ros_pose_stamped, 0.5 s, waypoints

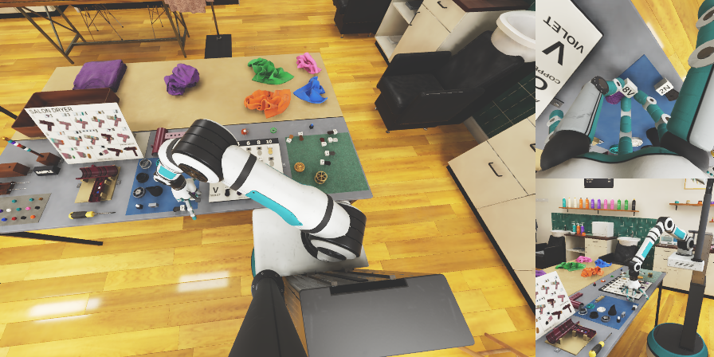R 338 526 842, 0 0 -100, 12 99 0, 23, tips 0 -14 148, 111 -36 130, 12 20 147, -10 18 146, -112 -36 130. Base. Camera 2 185 1687, 43 -4 -90, -10 -100 0
pose: {position: {x: 0.3384, y: 0.5262, z: 0.8422}, orientation: {x: 0.062, y: 0.998, z: 0.000, w: 0.000}}
gripper: {position: 0.0230}
thumb: {thumb_x: 0.0000, thumb_y: -0.0143, thumb_z: 0.1481}
index: {index_x: 0.1109, index_y: -0.0363, index_z: 0.1296}
middle: {middle_x: 0.0125, middle_y: 0.0204, middle_z: 0.1473}
ring: {ring_x: -0.0099, ring_y: 0.0178, ring_z: 0.1464}
little: {little_x: -0.1115, little_y: -0.0363, little_z: 0.1295}
base: {forward: 0.0000, left: 0.0000, turn_left: 0.000}

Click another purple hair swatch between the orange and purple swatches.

pose: {position: {x: 0.3459, y: 0.4511, z: 0.8786}, orientation: {x: 0.385, y: 0.923, z: 0.001, w: 0.001}}
gripper: {position: 0.0081}
thumb: {thumb_x: 0.0000, thumb_y: 0.0117, thumb_z: 0.1317}
index: {index_x: 0.1107, index_y: -0.0363, index_z: 0.1294}
middle: {middle_x: 0.0025, middle_y: 0.0017, middle_z: 0.1363}
ring: {ring_x: -0.0003, ring_y: 0.0000, ring_z: 0.1348}
little: {little_x: -0.1112, little_y: -0.0361, little_z: 0.1295}
base: {forward: 0.0000, left: 0.0004, turn_left: 0.000}
